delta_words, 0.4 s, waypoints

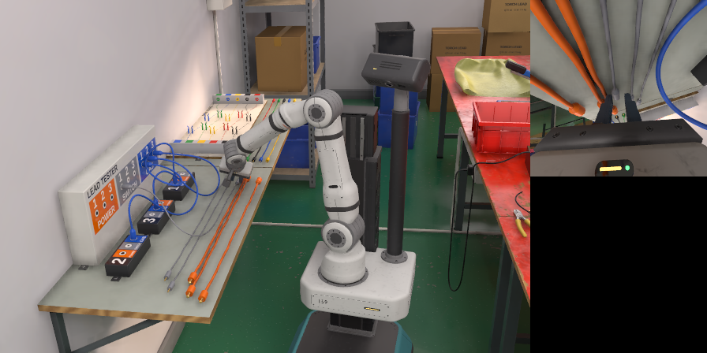R -149 872 1959, -5 74 67, -96 -23 18, 21. Base. Camera 897, -2 41 91, 100 5 0

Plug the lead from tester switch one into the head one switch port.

R left 3 down 10 away 1 tipnear 3 tipright 13 open 1 B500500500
